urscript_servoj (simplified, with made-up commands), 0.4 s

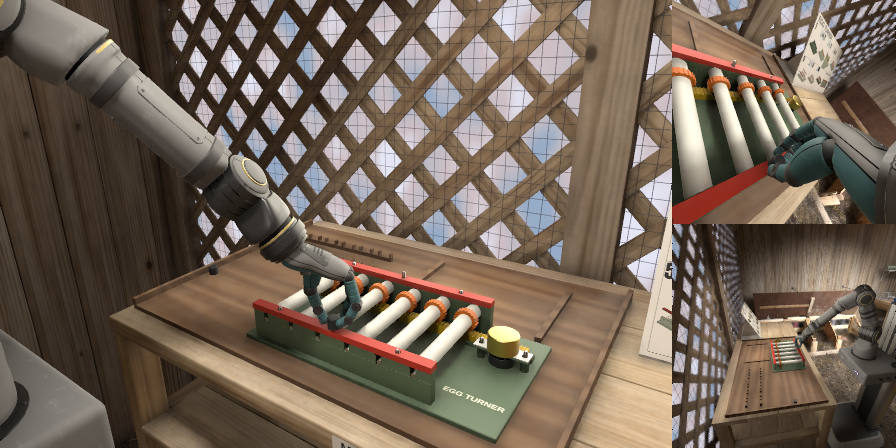R joints -23 24 -42 123 137 -15 -93, 454 -177 950, 3 0 -100, 50 -86 2, 11, tips 13 29 105, 18 52 105, 3 51 105. Torso joints 597. Base. Camera -17 -562 1300, 74 58 -34, 61 -79 -4
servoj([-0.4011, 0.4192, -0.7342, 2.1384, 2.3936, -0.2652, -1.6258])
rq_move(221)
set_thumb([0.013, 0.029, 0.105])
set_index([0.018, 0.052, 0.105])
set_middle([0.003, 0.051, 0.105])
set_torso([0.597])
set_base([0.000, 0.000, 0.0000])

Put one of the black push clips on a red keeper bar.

servoj([-0.3743, 0.3909, -0.7093, 2.1318, 2.4074, -0.2864, -1.6580])
rq_move(208)
set_thumb([0.013, 0.026, 0.105])
set_index([0.018, 0.055, 0.106])
set_middle([0.003, 0.054, 0.105])
set_base([0.000, 0.000, -0.0001])
